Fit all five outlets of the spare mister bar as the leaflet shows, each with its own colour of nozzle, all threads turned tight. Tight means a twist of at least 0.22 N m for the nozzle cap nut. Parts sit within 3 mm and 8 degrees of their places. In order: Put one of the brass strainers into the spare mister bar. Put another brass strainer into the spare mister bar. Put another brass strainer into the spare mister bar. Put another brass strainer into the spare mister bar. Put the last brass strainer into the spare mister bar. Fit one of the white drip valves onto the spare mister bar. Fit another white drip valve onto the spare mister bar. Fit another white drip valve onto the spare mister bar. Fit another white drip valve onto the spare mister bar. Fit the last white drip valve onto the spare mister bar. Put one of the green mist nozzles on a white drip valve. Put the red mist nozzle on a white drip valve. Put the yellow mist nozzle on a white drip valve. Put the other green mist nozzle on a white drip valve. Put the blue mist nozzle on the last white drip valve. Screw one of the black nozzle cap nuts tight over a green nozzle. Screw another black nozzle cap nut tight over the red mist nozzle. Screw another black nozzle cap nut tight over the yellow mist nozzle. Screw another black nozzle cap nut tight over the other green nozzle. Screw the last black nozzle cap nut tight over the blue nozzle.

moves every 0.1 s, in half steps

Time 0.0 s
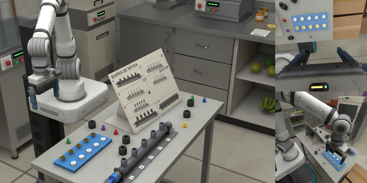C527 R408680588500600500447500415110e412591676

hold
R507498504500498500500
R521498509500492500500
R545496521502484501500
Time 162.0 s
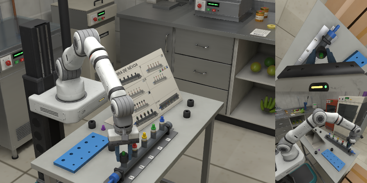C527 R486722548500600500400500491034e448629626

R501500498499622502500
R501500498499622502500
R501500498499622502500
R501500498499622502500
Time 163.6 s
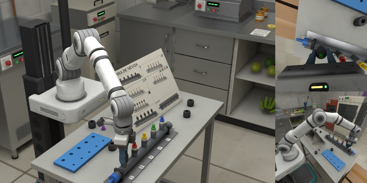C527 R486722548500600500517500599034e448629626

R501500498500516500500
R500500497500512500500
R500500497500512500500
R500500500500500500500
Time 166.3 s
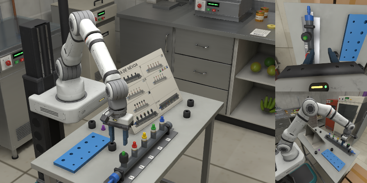C527 R481713565500600500410501543047e442613640

R477522569502400501500
R478522568500400500500
R478522568501400498500
R477526566503400500500
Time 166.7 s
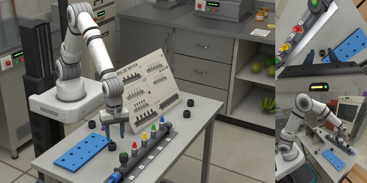C527 R476719581500600500407500464047e440607648

R478532565502402501500
R481536554500410500500
R486538545500422500500
R489538530500444500500
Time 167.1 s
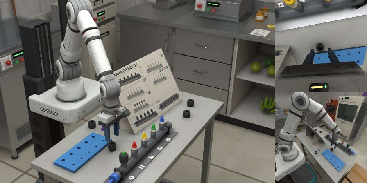C527 R472726592500600500444500417047e438604652

R494534516500466500500
R496524507500484500500
R499516502
R499508502
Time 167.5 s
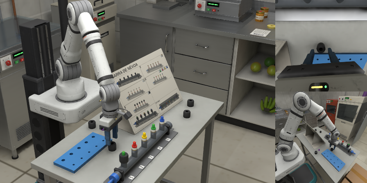C527 R472731593500600500454500411047e440605650

R500504500
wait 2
R500500500
hold
R500502500
R500512500
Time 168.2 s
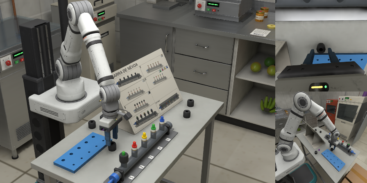C527 R472732593500600500453500411047e440606650

R500522500
R500530500
R500532500
R500526500
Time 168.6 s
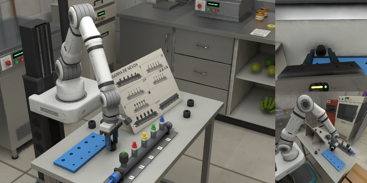C527 R472738593500600500453500412047e442608647

R500518500
hold
hold
hold
R500500500503500500493
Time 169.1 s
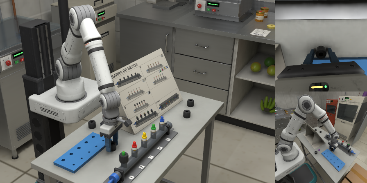C527 R472740593500600500453500412047e442609646

hold
R500502500500500500500
hold
R499500502500500500488
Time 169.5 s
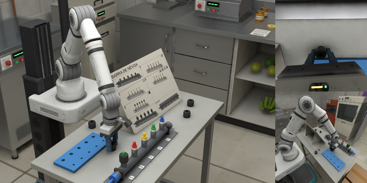C527 R472740593500600500454500411040e442609645

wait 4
R500500500500500500490
hold
hold
R500492500500490500500
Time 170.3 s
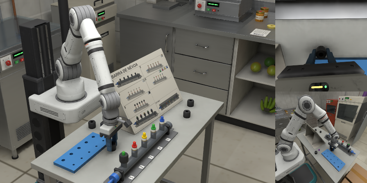C527 R472740593500600501453501412034e442609645

R501482498500478500500
R503466497500456500500
R505454494500436500500
R513440485500422500500
